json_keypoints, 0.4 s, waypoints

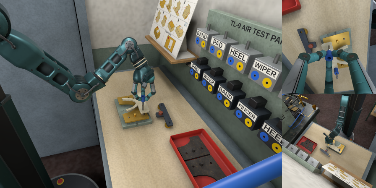R 490 215 152, 0 0 -100, -91 42 0, 17, tips 0 -17 152, 15 8 152, -14 8 152. Base. Camera 519 -482 655, -5 82 -57, 100 7 1
{"arm": {"points": [489.3, 215.2, 271.9, 506.3, 207.5, 152.0, 473.0, 222.9, 151.9], "thumb": [0.0, -17.3, 151.8], "index": [14.6, 8.4, 151.8], "middle": [-13.6, 7.9, 151.5]}, "base": [0.0, 0.0, 0.000]}

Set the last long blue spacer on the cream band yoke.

{"arm": {"points": [489.5, 215.4, 262.5, 499.7, 210.8, 142.5, 479.8, 220.0, 142.5], "thumb": [0.0, -11.9, 149.6], "index": [5.4, 3.9, 147.6], "middle": [-6.2, 3.2, 147.7]}, "base": [0.1, 0.0, 0.000]}
